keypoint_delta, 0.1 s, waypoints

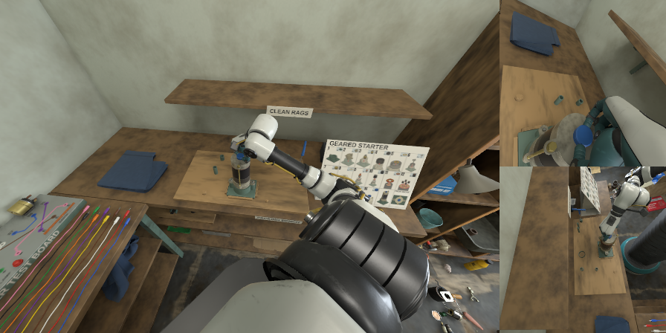R -37 491 502, 0 100 1, -65 -1 76, 15, tips 17 26 107, 18 66 108, 6 45 62, -10 43 56, -22 42 51. Base. Head -43 47. Camera 728, 0 73 68, 100 0 0

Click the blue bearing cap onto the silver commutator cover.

R500499501497501501503501494t500501500i500498500m500499501r500500500l501500500 B500500500 E502500
